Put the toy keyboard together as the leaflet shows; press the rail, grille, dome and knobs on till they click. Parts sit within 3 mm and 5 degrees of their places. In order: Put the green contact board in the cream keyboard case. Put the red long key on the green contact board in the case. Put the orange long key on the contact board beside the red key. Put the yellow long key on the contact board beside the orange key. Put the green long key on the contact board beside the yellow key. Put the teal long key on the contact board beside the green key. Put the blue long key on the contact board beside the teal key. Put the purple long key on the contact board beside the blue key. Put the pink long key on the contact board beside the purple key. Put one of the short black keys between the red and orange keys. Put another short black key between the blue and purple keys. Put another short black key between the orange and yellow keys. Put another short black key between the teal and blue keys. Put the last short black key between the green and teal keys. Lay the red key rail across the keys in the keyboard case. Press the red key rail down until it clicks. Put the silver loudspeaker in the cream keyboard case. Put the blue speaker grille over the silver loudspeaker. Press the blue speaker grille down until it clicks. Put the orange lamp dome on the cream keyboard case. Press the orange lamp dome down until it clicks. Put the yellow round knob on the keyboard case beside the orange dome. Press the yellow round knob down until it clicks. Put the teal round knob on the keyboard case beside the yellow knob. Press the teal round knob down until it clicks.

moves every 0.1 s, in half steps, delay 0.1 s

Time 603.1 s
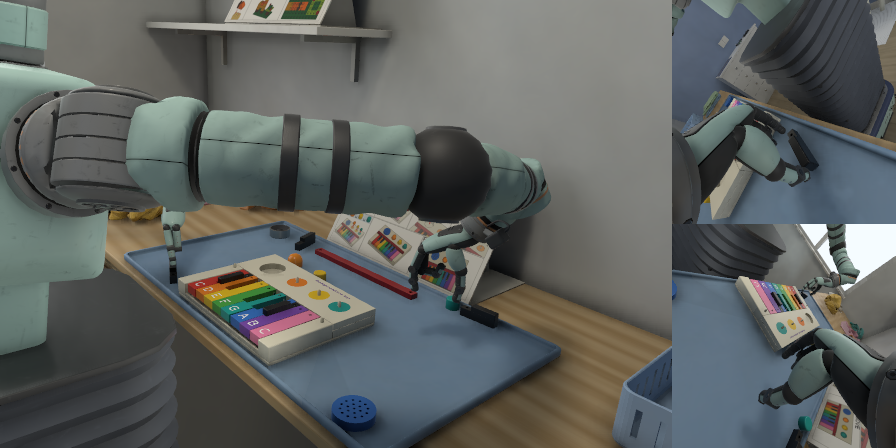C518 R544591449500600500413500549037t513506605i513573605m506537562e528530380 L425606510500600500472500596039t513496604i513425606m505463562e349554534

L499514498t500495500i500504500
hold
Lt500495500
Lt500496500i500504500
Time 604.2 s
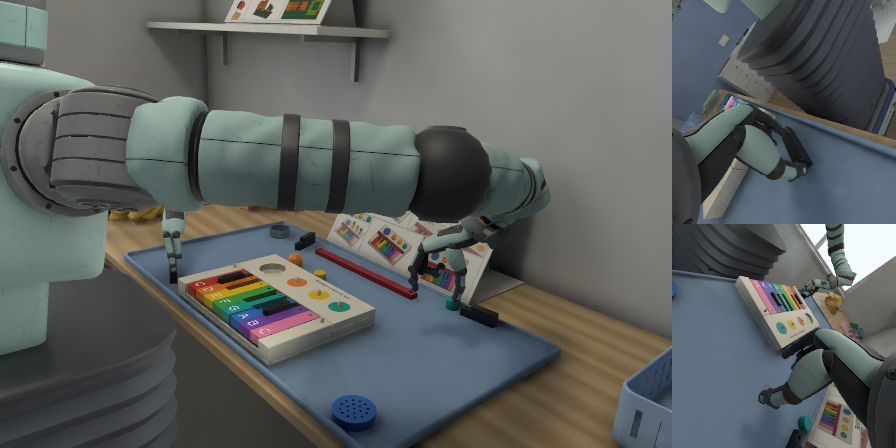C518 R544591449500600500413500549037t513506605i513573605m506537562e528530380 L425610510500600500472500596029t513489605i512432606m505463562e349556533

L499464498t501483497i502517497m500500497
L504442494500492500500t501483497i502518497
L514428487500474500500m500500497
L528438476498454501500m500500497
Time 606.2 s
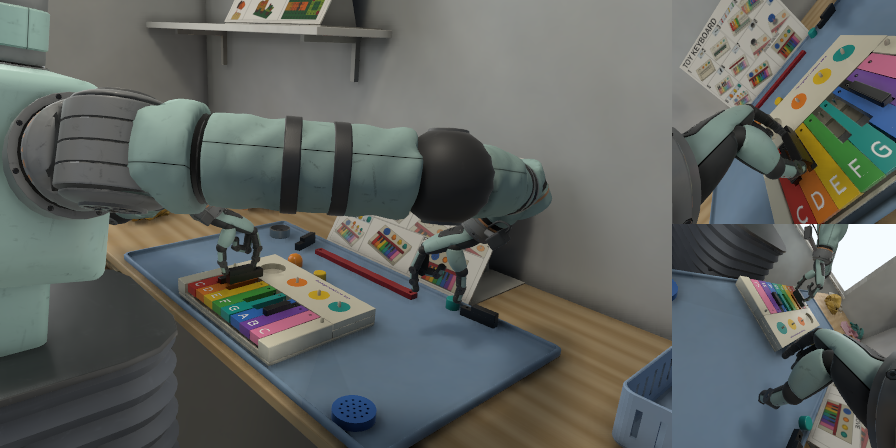C518 R544591449500600500413500549037t513506605i513573605m506537562e528530380 L463599482500600500423500436028t513488605i513433605m505462553e396582517

hold
hold
L496500501500498500500
L495502504
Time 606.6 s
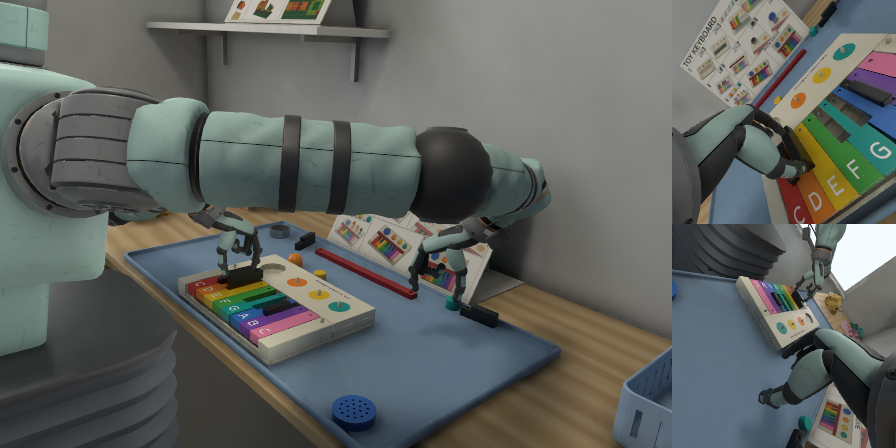C518 R544591449500600500413500549037t513506605i513573605m506537562e528530380 L463600482500600500423500436028t513488605i513433605m505462553e396582517

L495504504
L496506501
L497508499
L497506499
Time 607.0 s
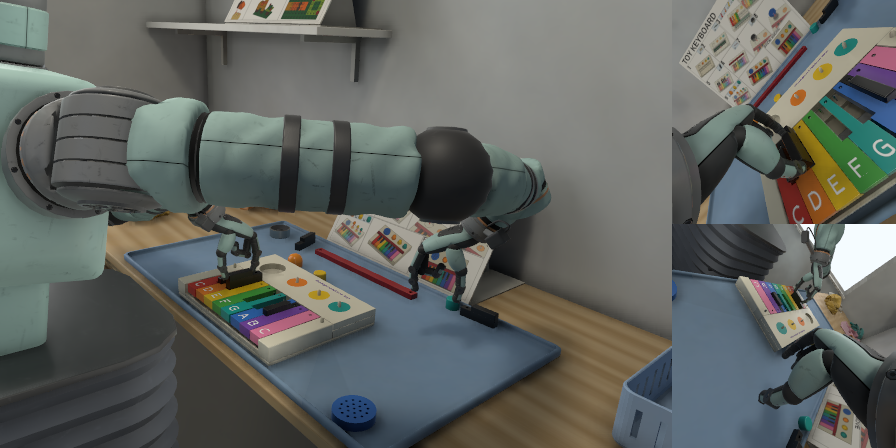C518 R544591449500600500413500549037t513506605i513573605m506537562e528530380 L462601483500600500424500435028t513488605i513433605m505462553e394582518

L497502499
hold
hold
L497502499497500499500
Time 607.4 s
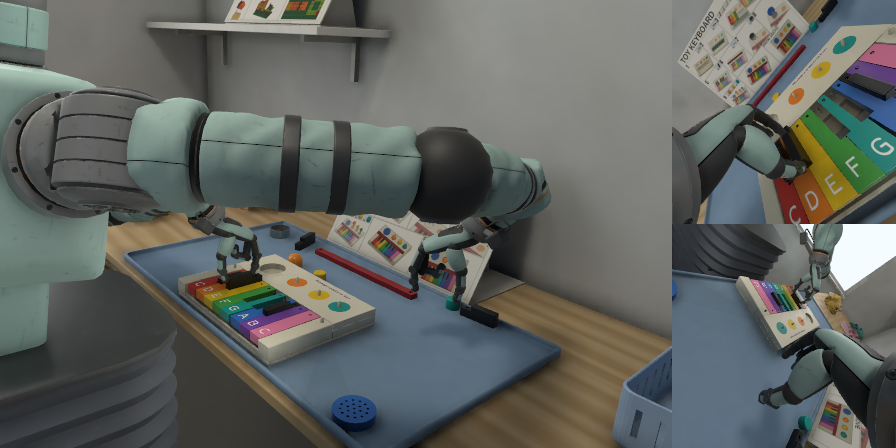C518 R544591449500600500413500549037t513506605i513573605m506537562e528530380 L462603483500600500424500435028t513488605i513433605m505462553e394582518

L497508499497502499500
L496508499497502497500
L496508499495500498500t500487498i502513498
Lt500496500i501505500
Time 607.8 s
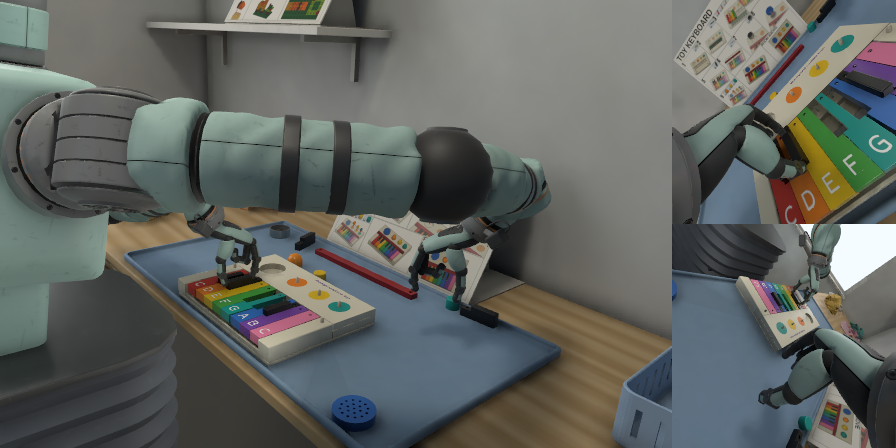C518 R544591449500600500413500549037t513506605i513573605m506537562e528530380 L462604483501600498423500436028t513488605i513433605m505462553e392582519

Lt500501500i500499500
Lt500501500i499499500
Lt500502500i499498500
Lt500502500i500498500
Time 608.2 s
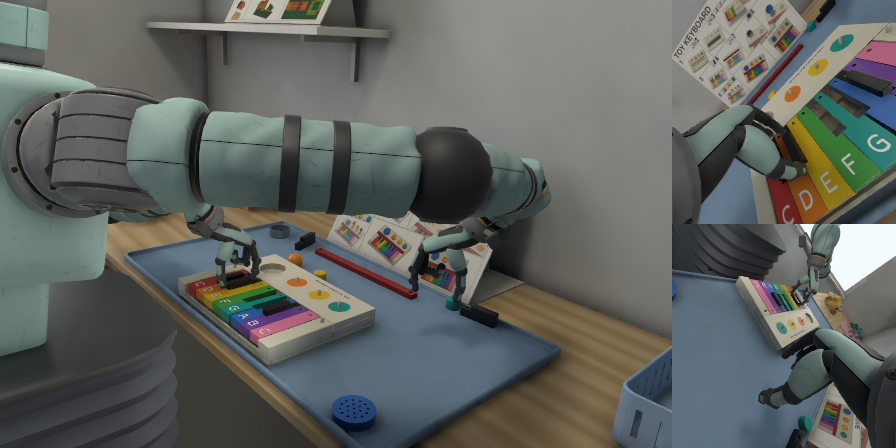C518 R544591449500600500413500549037t513506605i513573605m506537562e528530380 L462605483501600496424499436031t513490605i513431606m505462553e391582519

L498498501t500504500i500496500
Li500497500
L497494499m500501504
L497482499m500502506
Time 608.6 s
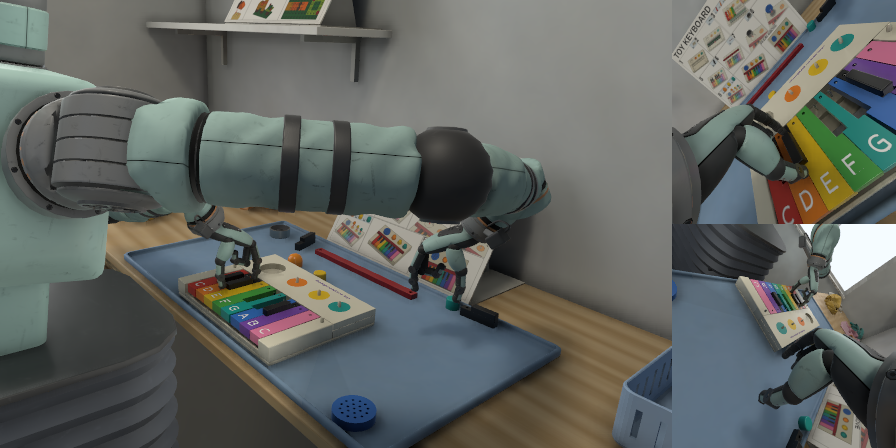C518 R544591449500600500413500549037t513506605i513573605m506537562e528530380 L462605483501600496424499436036t513493605i512427606m505462553e391582519

L497472499m500501507
L498468501m500500505
L497470499m500499504
L497482499
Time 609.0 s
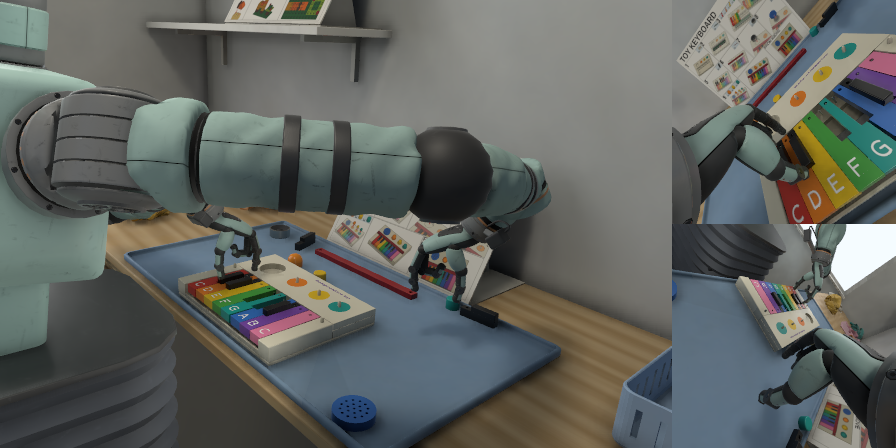C518 R544591449500600500413500549037t513506605i513573605m506537562e528530380 L462601483501600496423499436036t512494605i512427606m505464560e393582519

hold
L498496501m500500501
hold
L497494499
L497486499
